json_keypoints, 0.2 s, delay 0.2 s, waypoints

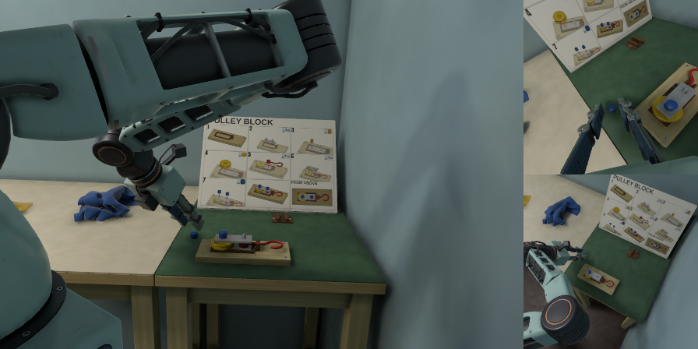R 515 224 53, 66 4 -75, 7 -100 0, 34. Base. Camera -37 -305 364, 83 50 -25, 53 -85 4
{"arm": {"points": [435.1, 218.2, 142.6, 512.7, 250.5, 52.8, 516.5, 196.7, 53.0]}, "base": [0.0, 0.0, 0.000]}

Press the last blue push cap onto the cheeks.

{"arm": {"points": [448.4, 220.6, 118.4, 526.3, 252.9, 28.9, 530.1, 199.2, 29.0]}, "base": [0.6, 0.0, 0.000]}
